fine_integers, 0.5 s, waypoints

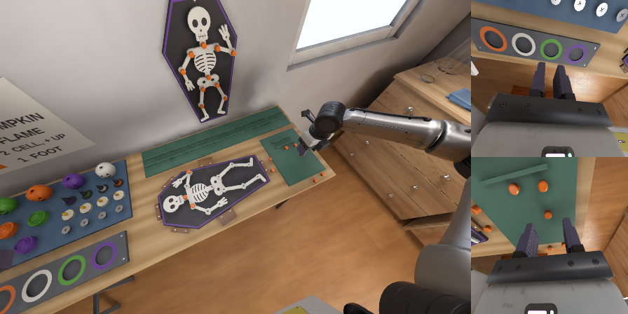R 448 -400 61, 0 0 -100, 8 -100 0, 44. L 358 481 179, 0 0 -100, 9 -100 0, 18. Camera 223 -21 589, 46 -16 -87, -32 -95 0
44802,-39995,6061,-31366,-1291,68,4418,35806,48107,17892,31379,1484,-6,1778

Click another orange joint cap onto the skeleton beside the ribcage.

45344,-39704,5001,-31360,-1292,24,4418,35789,48086,17885,31372,1483,-5,1779
